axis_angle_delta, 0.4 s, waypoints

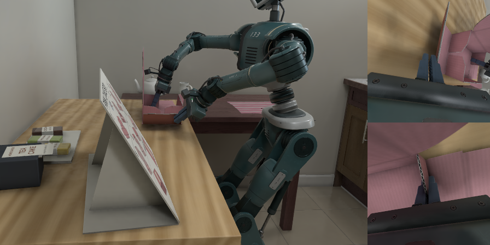R 503 -188 18, 36 -1 -93, -1 -100 0, 2. L 424 175 53, 59 -45 -67, 1 -82 57, 4. Base. Camera 552 1415 405, -12 -95 -28, -99 11 3

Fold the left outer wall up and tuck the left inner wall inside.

right position: -0.2 0.3 -0.4; rotation: 0.07 0.66 0.75 1.3; gripper: 0.0
left position: 3.0 -4.4 5.7; rotation: -0.88 0.31 0.35 0.6; gripper: 4.5
base: 0.0 0.0 0.0
